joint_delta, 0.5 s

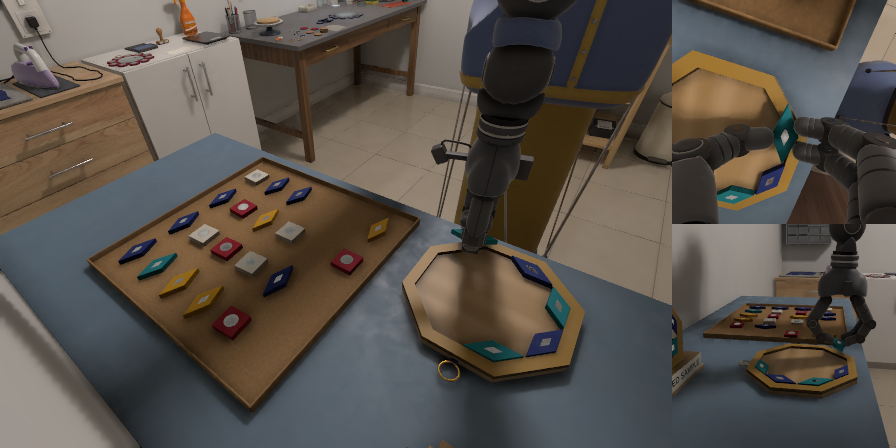R joints 108 23 -118 121 -65 3 1, 610 -47 50, 1 0 -100, -100 -6 -1, 20, tips 0 -22 159, 15 19 160, -15 21 161. Torso joints 639. Camera 1103 -26 461, -67 -38 -64, -46 89 -5

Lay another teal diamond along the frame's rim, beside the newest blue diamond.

R487474500482509495422485t500504498i500497498m500496498
